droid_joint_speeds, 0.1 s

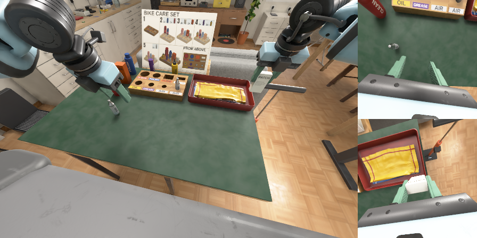R joints 136 32 -98 78 -87 84 -133, 643 -202 159, 26 -1 -97, -1 -100 1, 43. L joints 140 64 -92 127 95 -89 55, 445 270 159, 26 -4 -97, -14 -99 0, 60. Torso joints 381. Base. Head 12 52. Camera 197 17 416, 60 13 -79, 21 -98 0

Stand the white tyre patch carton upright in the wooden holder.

[-0.01, -0.01, 0.00, -0.02, 0.00, 0.00, -0.01, 0.63, -0.01, 0.00, 0.00, -0.01, 0.00, 0.00, -0.01, 0.46, 0.000, -0.042, 0.072, 0.01, 0.00, 0.00]
